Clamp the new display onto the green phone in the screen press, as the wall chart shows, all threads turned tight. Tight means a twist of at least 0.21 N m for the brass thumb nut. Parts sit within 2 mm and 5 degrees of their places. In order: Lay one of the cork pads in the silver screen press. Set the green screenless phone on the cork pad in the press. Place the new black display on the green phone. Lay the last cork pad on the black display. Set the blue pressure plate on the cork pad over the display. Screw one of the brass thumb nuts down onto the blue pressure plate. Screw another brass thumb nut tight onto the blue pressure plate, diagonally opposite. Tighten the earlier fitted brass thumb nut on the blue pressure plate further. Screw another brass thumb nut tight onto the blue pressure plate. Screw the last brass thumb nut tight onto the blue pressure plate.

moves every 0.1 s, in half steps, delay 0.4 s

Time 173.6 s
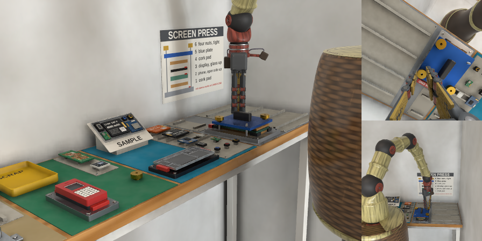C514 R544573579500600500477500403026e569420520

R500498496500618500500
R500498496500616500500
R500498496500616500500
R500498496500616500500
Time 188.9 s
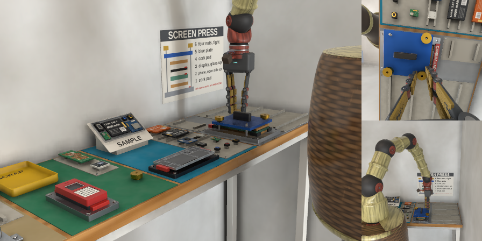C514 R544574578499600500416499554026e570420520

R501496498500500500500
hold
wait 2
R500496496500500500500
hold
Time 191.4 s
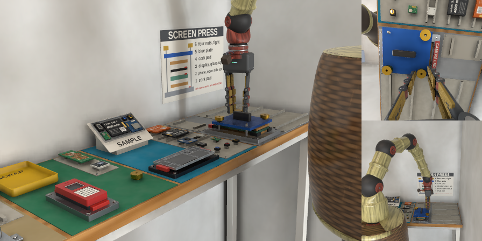C514 R544574579501600500417501555035e569421520

R499498497
hold
R499498497502500501493
R499498497502500501504
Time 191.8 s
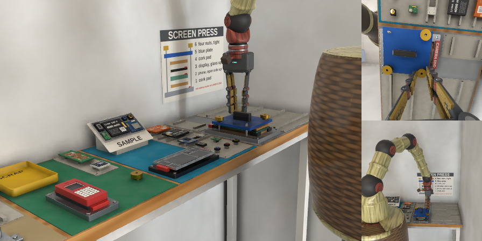C514 R545574579502600500417501555027e569421520

hold
hold
hold
hold
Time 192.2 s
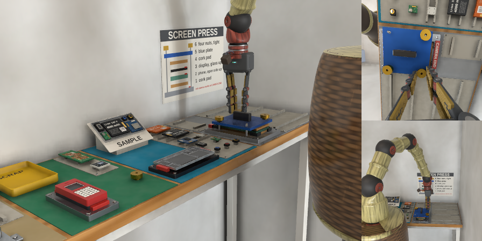C514 R545574579501600501417501555026e569421520

hold
R499496497499512502500
R500496496499524502500
R500496496500532500500
R502496497503536499500
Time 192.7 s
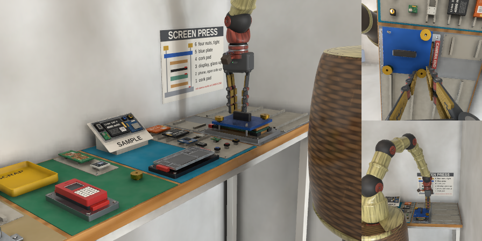C514 R545574579501600501417501555026e569421520

R502496497502540501500
R500496496500540500500
R500496496500540500500
R500496496500540500500
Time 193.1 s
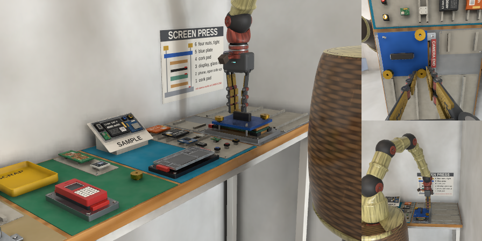C514 R545574579501600500427501568026e569420520

R500496496500540500500
R500496496502538501500
R500496496502538501500
R500496496500540500500
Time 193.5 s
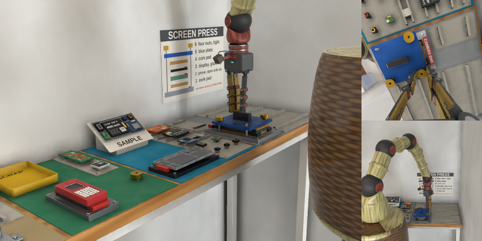C514 R545574579501600500449500586026e569420520

R500496496500540500500
R500496496500538500500
R500496496500538500500
R500496496502540501500
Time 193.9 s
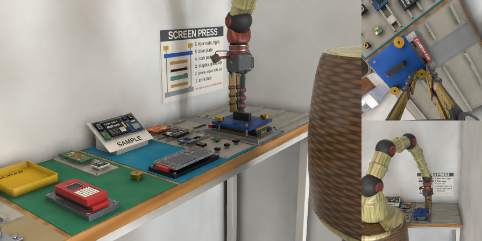C514 R545574579501600500475500597026e569420520

R500496496502540501500
R502496497500538500500
R502496497500524500500
hold
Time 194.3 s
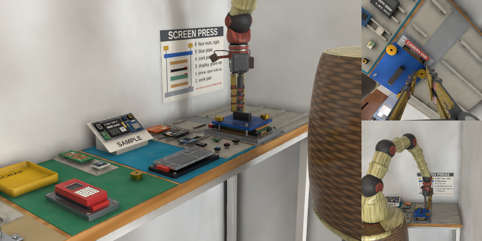C514 R545574579501600500502500600026e569420520

R502496497501502498500
hold
hold
R504494498500500500490
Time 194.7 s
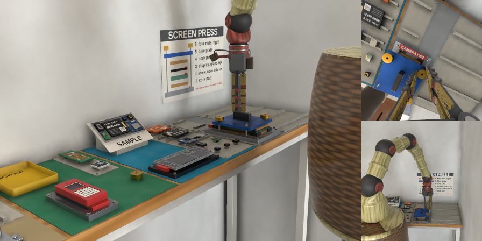C514 R544574578500600500523500597026e569420520

hold
hold
hold
R504494498500502500500
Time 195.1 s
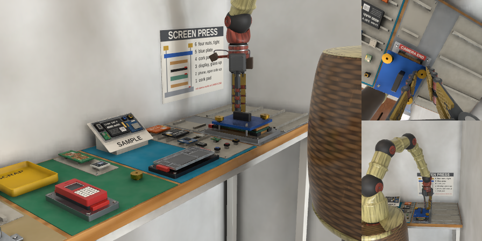C514 R544574578501600500523499597026e569420520

R502494497500512500500
R502494497500522500500
R502494497501530498500
R504494498501530498500
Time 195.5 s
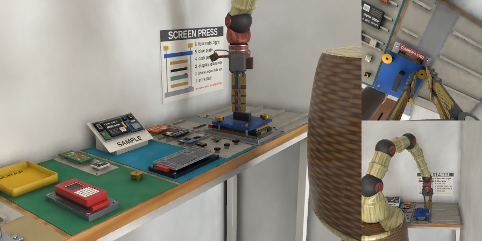C514 R544574579501600500523500597025e569420520

R504496498500524500500
R499496497500492500500
hold
hold
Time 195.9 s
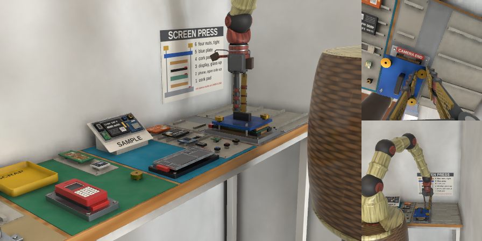C514 R544574578501600500538499593025e569420520

R502496497
hold
R502496497500502500500
R502496497500514500500
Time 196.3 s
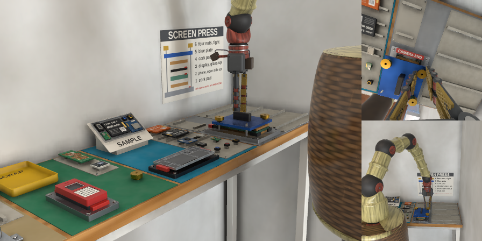C514 R544574578501600500537499593025e569420520

R502496497500526500500
R502496497500532500500
R502496497500532500500
R502496497500532500500
R500496496500532500500
R500496496501532498500
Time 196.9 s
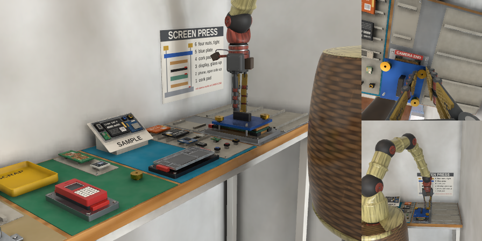C514 R544574579501600500546499589025e569420520

R500496496501528498500
R500496496500518500500
hold
R502496497500504500500
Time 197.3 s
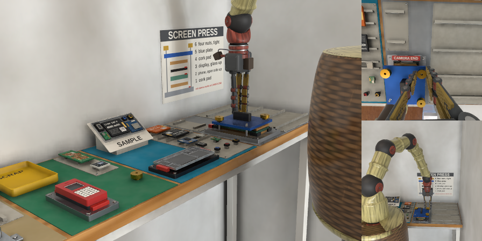C514 R544574579500600500563500577026e569420520

hold
hold
R502496497500502500510
hold
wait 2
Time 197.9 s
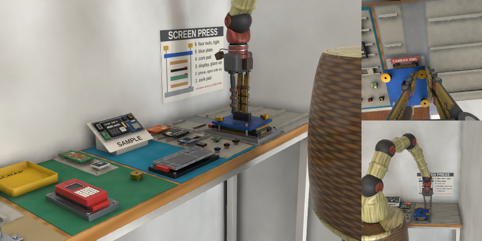C514 R544574579501600500570499571025e569420520

R500496496
hold
hold
hold
R501484498
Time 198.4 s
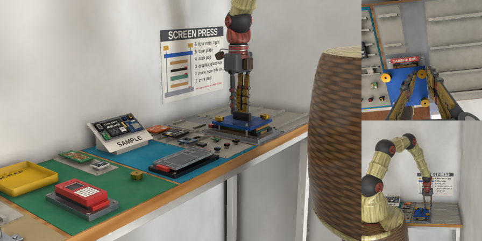C514 R544574578501600500571499571035e569420520

R501470498
R499442495502496501500
R495424485500488500508
R480412470500470500500
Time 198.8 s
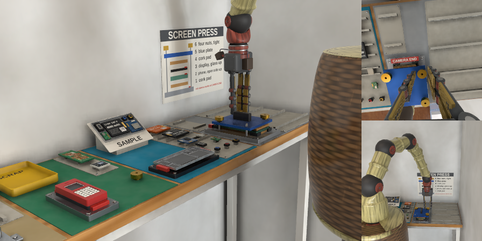C514 R544574578501600500571499570035e569420520

R468420451498448499500
R454444432500424500500
R446468418500408500500
R442486409498400499500
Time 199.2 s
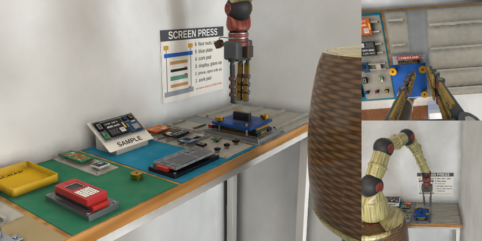C514 R544562577500600501567499574035e570413516

R439492409498396499500
R439496409498396499500
R439498409497396501500
R440498408497396501500
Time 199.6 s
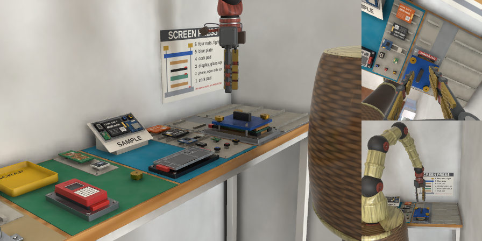C514 R534552563500600502518498598043e567402505

R440498408497396501500
R440498408499396502500
R439498409499396502500
R441498410498396499500
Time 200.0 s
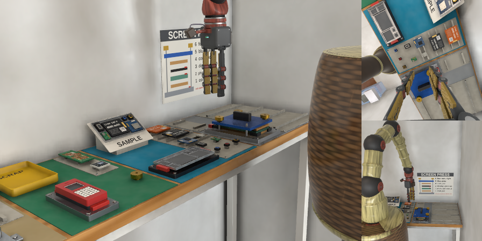C514 R521552545500600501447499585043e561398495

R441498410498396499500
R440496412497396501500
R440496412497396501500
R441498410497396501500
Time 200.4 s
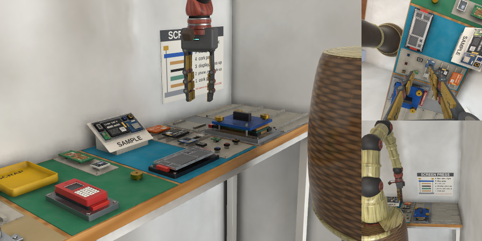C514 R509552526500600501404499527043e554396486

R441498410497396501500
R440498412499398502500
R440496412499398502500
R440500412497396501500
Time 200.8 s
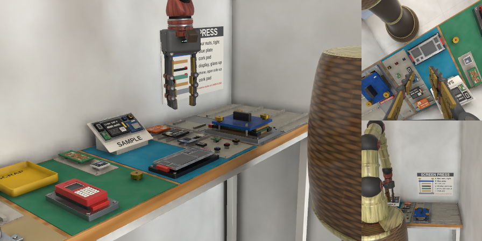C514 R496552508500600501411501455043e547396476

R442504413498398499500
R447520421498406499500
R453536429499416502500
R466560448499436502500
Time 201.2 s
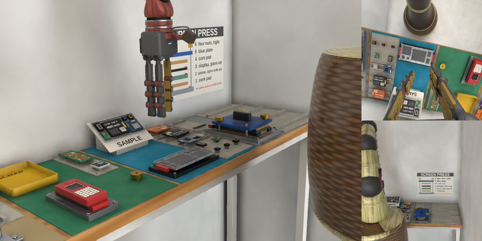C514 R484552489500600501463501407043e540396466

R478576466499458502500
R491578483497480501500
R499566495
R503544502498500503500
